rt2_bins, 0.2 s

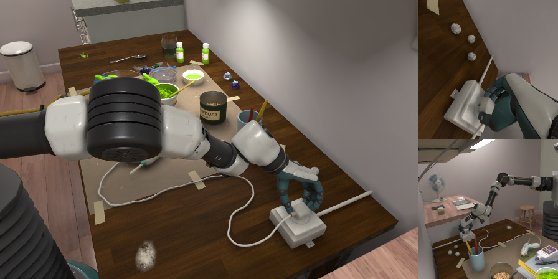R 471 -709 70, -29 -36 -89, 78 -63 0, 32, tips 15 22 124, 21 69 125, 3 70 125, -13 67 122, -28 66 109. Camera -38 -723 662, 68 35 -65, 47 -88 1

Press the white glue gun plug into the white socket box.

0 126 127 122 131 127 128 209 128 128 128 128 128 128 128 128 128 128 128 128 128 128 128
